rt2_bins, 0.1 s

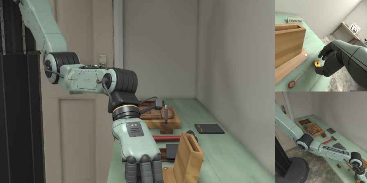R 831 -149 862, 0 0 -100, 89 -46 0, 38, tips 19 28 149, 31 85 150, 8 86 150, -13 48 79. Base. Camera 1331 -672 1210, -70 70 -16, 71 70 0

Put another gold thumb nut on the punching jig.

0 128 128 124 128 128 127 166 128 128 128 128 128 128 128 128 128 128 128 128 128 128 128
